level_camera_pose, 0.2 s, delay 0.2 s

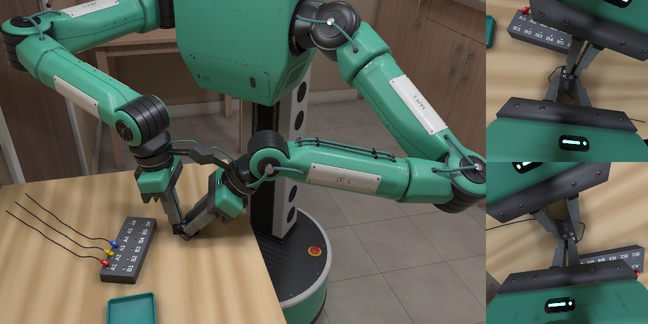R -129 547 645, 19 98 -4, -13 -1 -99, 6. L -96 558 638, -68 73 -3, -4 0 100, 29. Camera 578, 0 55 84, 100 -1 0
R468637411519598496487499401006 L476640410432573497496500600029

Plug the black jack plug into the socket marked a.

R468634411520598497488499401000 L476642409433574498496499600000
